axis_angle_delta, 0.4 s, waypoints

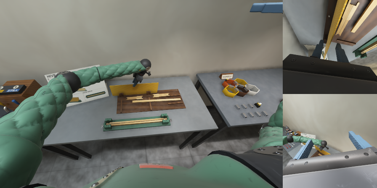R 521 -471 732, 82 54 -16, 56 -82 12, 110. L 803 -54 148, 2 45 -89, -100 6 0, 38. Head -9 50. Camera 140 -18 808, 63 -9 -77, -15 -99 0

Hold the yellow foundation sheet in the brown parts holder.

right position: 0.0 -0.1 0.0; rotation: -0.42 -0.88 0.21 0.1
left position: 0.0 0.1 -2.6; rotation: -0.99 0.08 -0.10 0.2
